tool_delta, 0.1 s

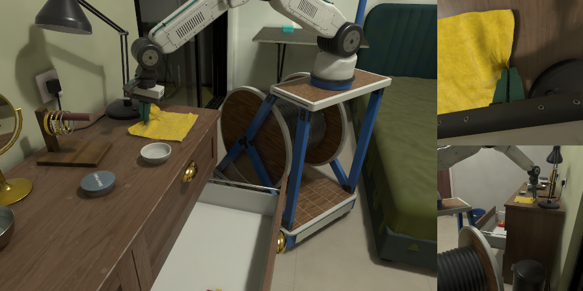R -256 452 938, -16 99 3, -97 -16 20, 2. Camera 912, 0 52 86, 100 0 0

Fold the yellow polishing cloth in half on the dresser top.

R500494497483500500498
